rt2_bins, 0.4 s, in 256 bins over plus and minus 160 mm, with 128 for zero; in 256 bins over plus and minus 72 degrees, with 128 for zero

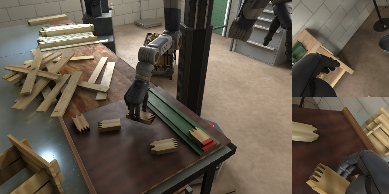R 411 -436 61, 0 0 -100, 77 -63 0, 41, tips 16 16 125, 24 72 125, 7 72 126, -10 40 61, -21 40 55. L 509 12 325, 0 0 -100, -100 0 0, 96, tips 15 12 123, 21 -106 124, 4 -106 125, -13 -107 122, -28 -104 102. Base. Camera 1075 -525 599, -82 14 -56, 19 98 -3

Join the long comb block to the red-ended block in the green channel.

0 132 142 151 128 128 158 187 128 128 128 128 128 128 128 128 128 128 128 127 128 128 127 128 128 128 128 128 128 0 128 128 128 128 128 128 128 128 128 128 128 128 128 128 128 128 128 128
